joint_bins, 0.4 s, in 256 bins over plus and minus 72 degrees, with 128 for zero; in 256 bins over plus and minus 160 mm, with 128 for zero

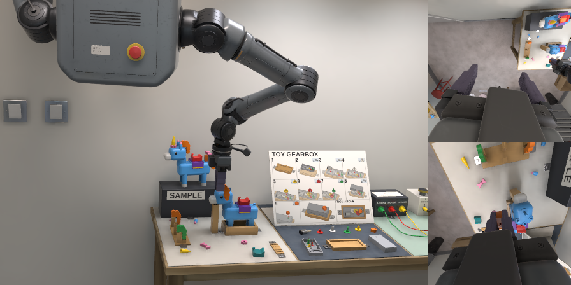R joints 27 64 -70 115 -61 -38 22, 265 -306 201, 0 0 -100, 97 23 0, 12. L joints 148 23 -125 136 -47 31 -162, 320 108 591, 0 0 -100, 0 -100 0, 94. Torso joints 711. Base. Camera -1589 -297 838, 97 1 -25, 3 -100 6

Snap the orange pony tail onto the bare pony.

133 136 134 103 133 151 101 1 128 128 128 128 128 128 128 255 128 128 128 128
